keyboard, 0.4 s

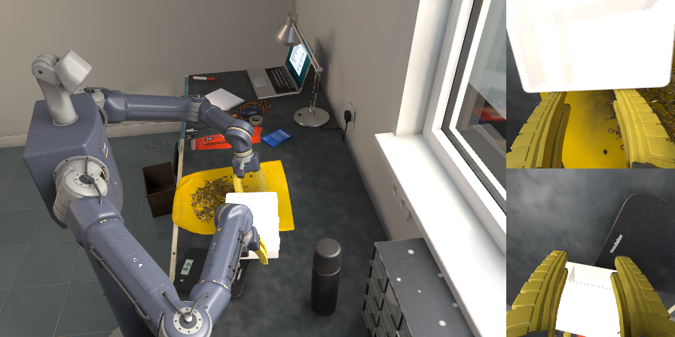R -67 1074 881, 13 97 21, -99 13 2, 67. L -63 1073 1186, 13 97 -21, -99 13 0, 67. Camera 2006, -3 63 78, 100 6 0

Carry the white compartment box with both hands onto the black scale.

R> a36 f1 s55 q1 x1 L> a40 f2 s54 q1 x2
